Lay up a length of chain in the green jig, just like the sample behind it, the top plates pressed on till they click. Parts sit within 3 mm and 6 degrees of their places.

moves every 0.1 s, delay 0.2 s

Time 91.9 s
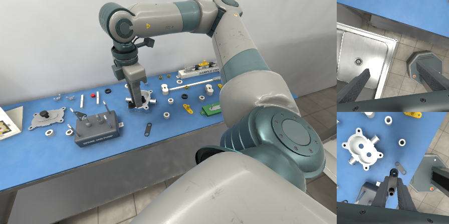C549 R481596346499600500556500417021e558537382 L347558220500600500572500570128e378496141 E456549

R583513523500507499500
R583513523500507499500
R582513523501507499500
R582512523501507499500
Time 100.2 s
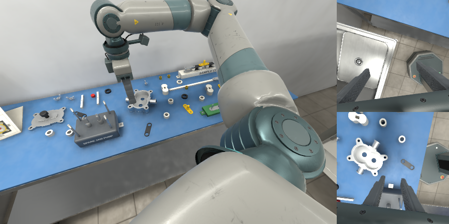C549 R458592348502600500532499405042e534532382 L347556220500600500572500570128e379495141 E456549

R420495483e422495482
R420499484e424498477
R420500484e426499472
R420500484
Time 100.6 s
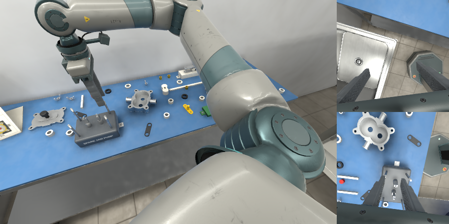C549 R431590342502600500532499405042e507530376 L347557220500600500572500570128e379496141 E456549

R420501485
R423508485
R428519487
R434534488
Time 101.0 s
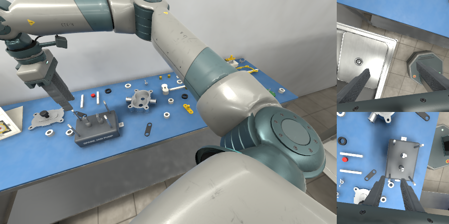C549 R404591336502600500532499405042e483530364 L347557220500600500572500570128e379495141 E456549

R440545490
R446549491
R453548492
R463540494
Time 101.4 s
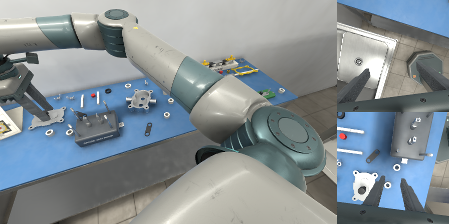C549 R382603332502600500532499405042e465538351 L347557220500600500572500570128e380495141 E456549

R474533497
R486522500
R495514501
R499507502
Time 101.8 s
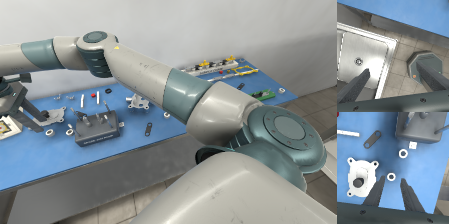C549 R372616330502600500532499405042e456546341 L347557220500600500572500570128e380495141 E456549

R501503501
hold
hold
hold
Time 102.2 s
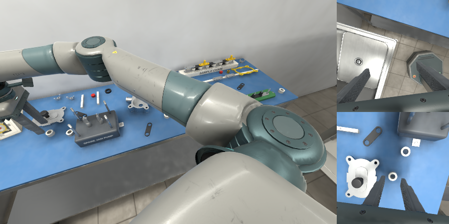C549 R371618330501600500532500405042e455547341 L347556220500600500572500570128e380495141 E456549

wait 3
R503498501
R504498501
hold
hold
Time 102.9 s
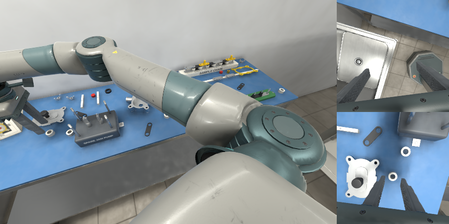C549 R371618330501600500532500405042e456547341 L347557220500600500572500570128e380495141 E456549

hold
hold
R501503499
R501508499
R501515500
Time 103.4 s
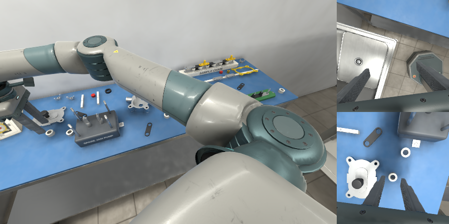C549 R371618331501600500532500405042e456547341 L347557220500600500572500570128e380495141 E456549

R501520500
R501522500
R501520500
R502516500
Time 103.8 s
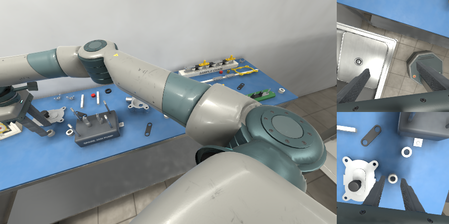C549 R371625330501600500532500405042e455551341 L347557220500600500572500570128e380495141 E456549

R502510500
hold
hold
hold
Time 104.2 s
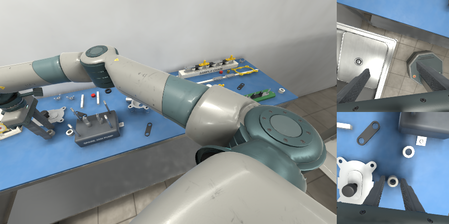C549 R371628331501600500532500405042e455553341 L347557220500600500572500570128e380495141 E456549

R502500499500500501460
R502499499500500501460
R502499500500500500462
hold
hold
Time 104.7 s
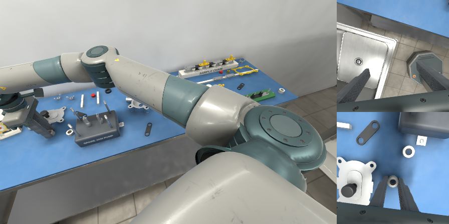C549 R371629330500600500532500405027e456553341 L347557220500600500572500570128e380495141 E456549

hold
hold
R502495500
R502490500
R503476500
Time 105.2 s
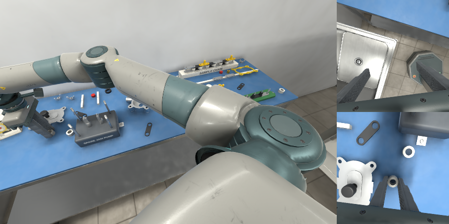C549 R371629331501600500532500405027e455553341 L347557220500600500572500570128e380495141 E456549

R508463501
R521449504
R535441508
R548436511
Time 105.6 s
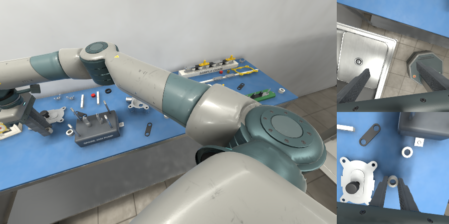C549 R373618331500600501532500405027e458547344 L347557220500600500572500570128e380495141 E456549

R556436513
R562441514
R566450514499500499500
R573466516
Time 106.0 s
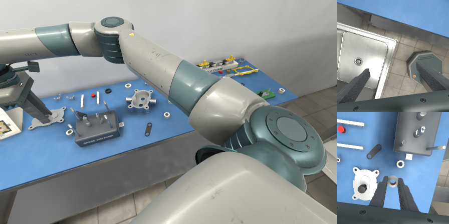C549 R387600334500600501532501405027e472535357 L347556220500600500572500570128e379495141 E456549

R580482518
R586493519e572496539
R588498519e575499535
R588499519e578501530
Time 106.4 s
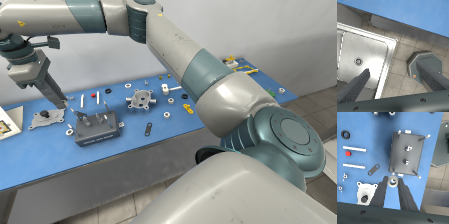C549 R414589341499600501533501405027e494530371 L347557220500600500572500570128e379495141 E456549

R588500519e579504525
R587502519e581507521
R587504519e583509516
R588507519e586511511
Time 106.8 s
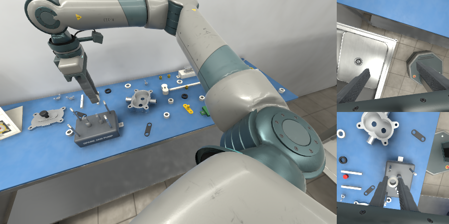C549 R439589346499600501533501405027e521530380 L347556220500600500572500570128e379495141 E456549

R588508519
R588509519
R587510519
R587510519
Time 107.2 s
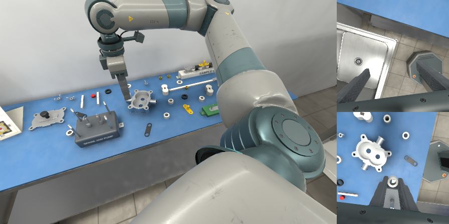C549 R471593353500600500532501405027e550535382 L347558220500600500572500570128e379496141 E456549

R587510519
R587509519
R586509519
R586509519
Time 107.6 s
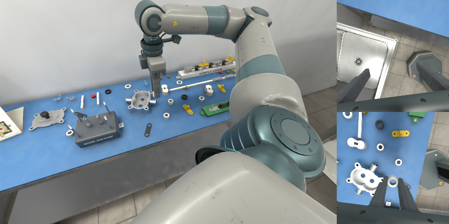C549 R495596359500600500533500405027e582542375 L347558220500600500572500570128e378496141 E456549

R586509519
R586509519e576519442
R585509518
R585509518
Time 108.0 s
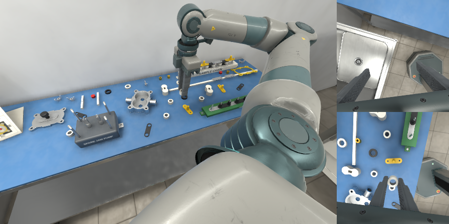C549 R527599367500600500533500405027e610548358 L346557220500600500572500570128e378496141 E456549

R585508519e552519436
R585508519e545516438
R585509518e539508439
R585510518e533494441
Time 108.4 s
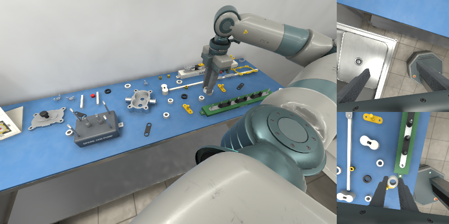C549 R552601372500600500533500405027e629554337 L346557220500600500572500570128e378495142 E456549

R585509519e527490446 Le499500501
R585508519e521493453
R585509519e516499461 Le502505502
R585507520e512501468
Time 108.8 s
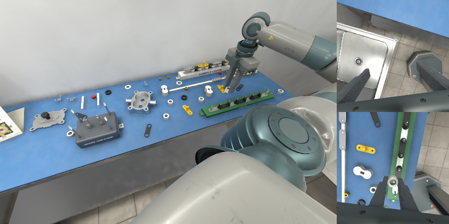C549 R583607380500600499533499405027e639554318 L346559220500600500571500570128e377497142 E456549

R584509520e508501476
R580507519e505501483 Le500501501
R572508517e503500490
R557511513
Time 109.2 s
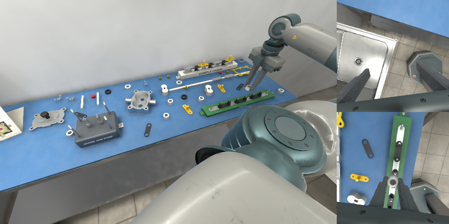C549 R608609385499600499532499405027e643554308 L346558220500600500572500570128e377496142 E456549

R539511510
R521512506
R509510503
hold
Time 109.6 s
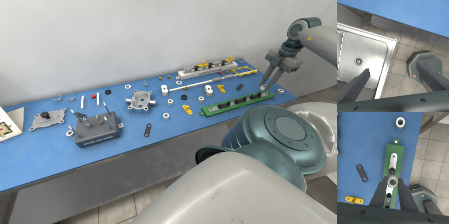C549 R627613390500600499532499405027e643554307 L346558220500600500572500570128e377496142 E456549

hold
R500500499
hold
hold
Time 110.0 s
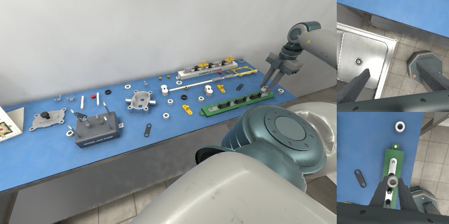C549 R628615390501600500532500405027e643554307 L346558220500600500572500570128e377496142 E456549

hold
hold
R498499498
hold
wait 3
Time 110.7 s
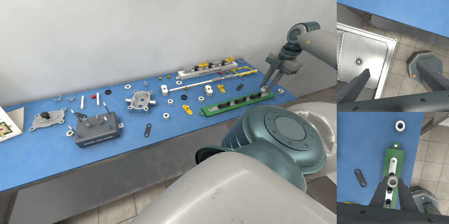C549 R627615390501600500532500405027e643554307 L346558220500600500572500570128e377496142 E456549

R500499500
R499500501
R499502502
R499504501
R500505500
R500505499
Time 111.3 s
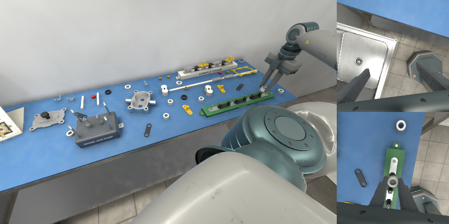C549 R627616391501600500532499405027e643554308 L346558220500600500572500570128e377496142 E456549

R500506499
R500506499
R500506498
R501506499
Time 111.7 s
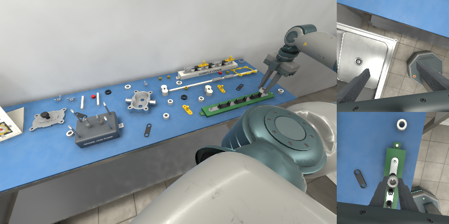C549 R627618391501600500532500405027e643554308 L346558220500600500572500570128e377496142 E456549

R501506499
R501506499
R500506499
R500506499
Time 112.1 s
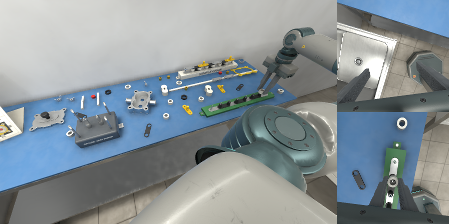C549 R627620391501600500532500405027e643555308 L346558220500600500572500570128e377496142 E456549

R500505499
R500505499
R500505499
R500506499
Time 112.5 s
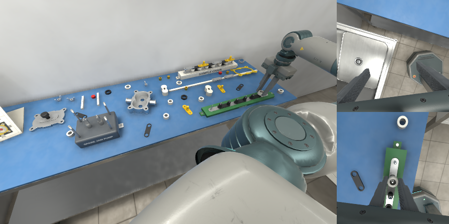C549 R627623391501600500532500405027e643555307 L346558220500600500572500570128e377496142 E456549

R500505499
R500504499
hold
Re500505499
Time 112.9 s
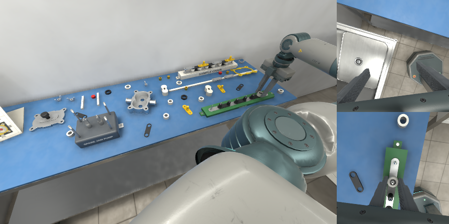C549 R627625391501600500532500405027e643555308 L346558220500600500572500570128e377496142 E456549

hold
hold
R501500498
hold
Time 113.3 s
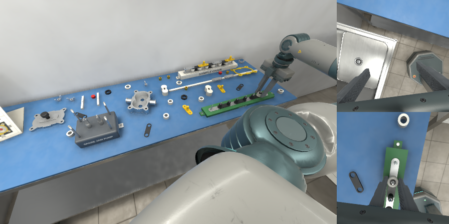C549 R627625391501600500532500405027e643556307 L346558220500600500572500570128e377496142 E456549

R501499498500500500515
hold
R500499499
R500499499
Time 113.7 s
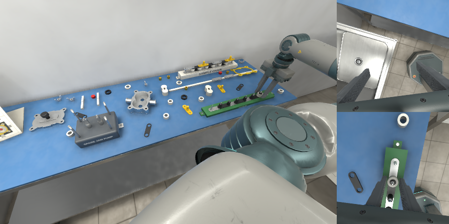C549 R627625390501600500532500405042e643556307 L346558220500600500572500570128e377496142 E456549

R500498499
R500495499
R501488499
R502477499
R510468502
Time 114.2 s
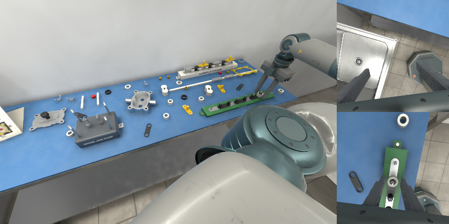C549 R627624390501600500532500405042e643556307 L346558220500600500572500570128e377496142 E456549

R528469508e499494505
R547476514e497495510 Le500500500
R565486519e495497517
R572494522e492495523 Le499496499
